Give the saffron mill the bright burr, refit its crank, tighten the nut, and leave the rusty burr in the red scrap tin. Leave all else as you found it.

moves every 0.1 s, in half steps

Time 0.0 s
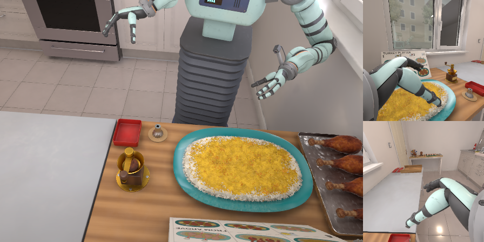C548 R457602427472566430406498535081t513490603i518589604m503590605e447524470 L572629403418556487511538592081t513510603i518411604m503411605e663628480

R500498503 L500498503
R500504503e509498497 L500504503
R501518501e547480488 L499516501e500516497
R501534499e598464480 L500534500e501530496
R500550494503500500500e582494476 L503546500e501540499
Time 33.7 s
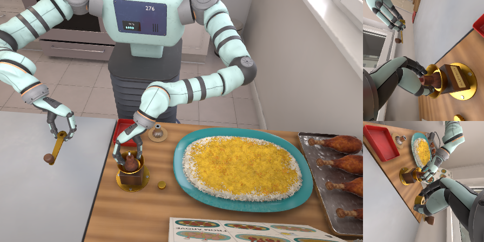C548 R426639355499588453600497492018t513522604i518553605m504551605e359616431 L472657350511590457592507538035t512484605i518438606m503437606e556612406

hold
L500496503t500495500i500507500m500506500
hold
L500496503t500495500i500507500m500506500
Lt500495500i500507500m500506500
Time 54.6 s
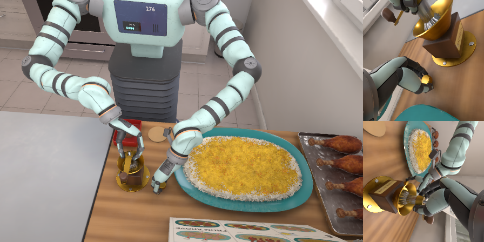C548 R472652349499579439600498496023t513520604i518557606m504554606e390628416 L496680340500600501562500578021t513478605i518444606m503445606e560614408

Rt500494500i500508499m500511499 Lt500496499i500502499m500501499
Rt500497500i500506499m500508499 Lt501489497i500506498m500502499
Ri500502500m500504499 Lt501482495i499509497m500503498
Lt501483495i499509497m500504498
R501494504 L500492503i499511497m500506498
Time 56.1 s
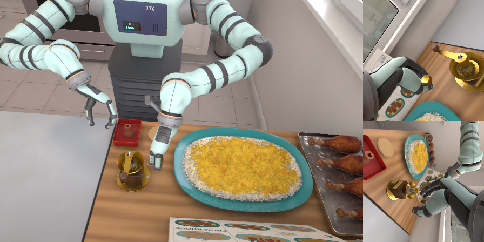C548 R447635366496584446599497488035t513516604i518563606m504563605e366618426 L492644342500600500524500597019t513476604i517445605m503446605e561593405

R408480526510510499500 L449474519500468500500
R408480526511510497500e439474554 L443486522500466500500
R408482526510508499500e443476559 L439496523500468500500
R412482524510508499500 L439502523500470500500
R428484520507506499500 L449502519500474500500
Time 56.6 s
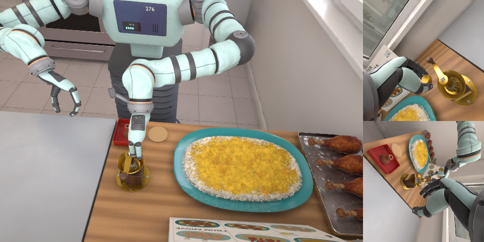C548 R425631372494588453598497481035t513516604i518563606m504563605e349610442 L478641347500600500496500600019t513476604i517445605m503446605e544589400

R449488516504504499500 L463502517500482500500
R476492510503504500500 L484500510500490500500
L499498504
R503496500
hold
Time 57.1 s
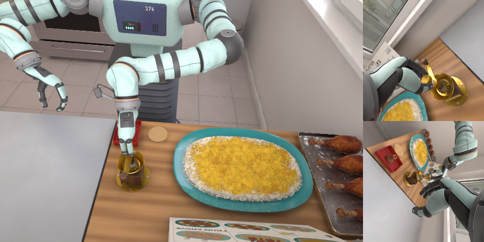C548 R415630375493590456597496477035t513516604i518563606m504563605e345607447 L471642349500600500484500599019t513476604i517445605m503446605e538589399

hold
hold
R501498504
L503496503
hold
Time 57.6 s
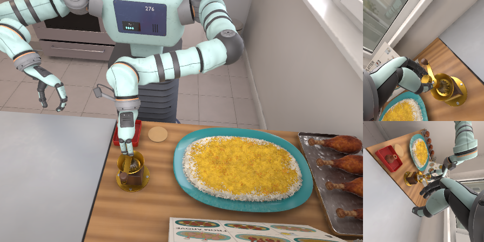C548 R415630375493590456597496477035t513516604i518563606m504563605e345607447 L471642349500600500485500599019t513476604i517445605m503446605e538589399

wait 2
L503498503
L504502501
L504506501
L503506503
L503506503
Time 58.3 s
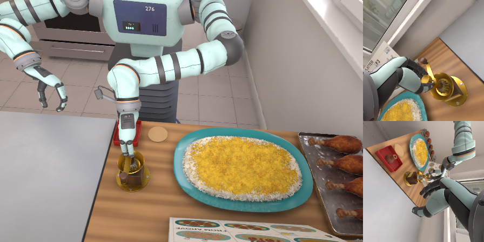C548 R415630375493590456597496477035t513516604i518563606m504563605e345607447 L471643349500600500485500599019t513476604i517445605m503446605e538590399

L501506501
L501506501
L503504503
L503502503
hold
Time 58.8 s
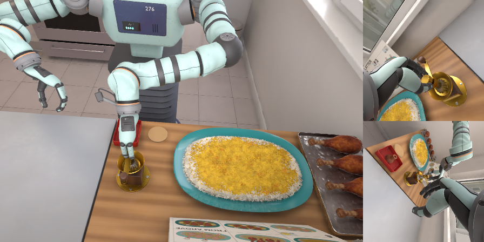C548 R415630375493590456597496477035t513516604i518563606m504563605e345607447 L471645349500600500485500599018t513476604i517445605m503446605e538591399

hold
L503500503500546500500e532508505
L504500504500590500500
L504498504501606501500
L504498504501602501500
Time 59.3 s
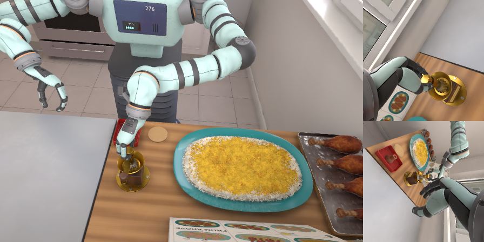C548 R415630375493590456597496477035t513516604i518563606m504563605e345607447 L471646349501600501537499593018t513476604i517445605m503446605e548594401

L503498503499564501500
hold
L503498503499504501500
hold
hold
L501498501t500489497i500509498m501504499
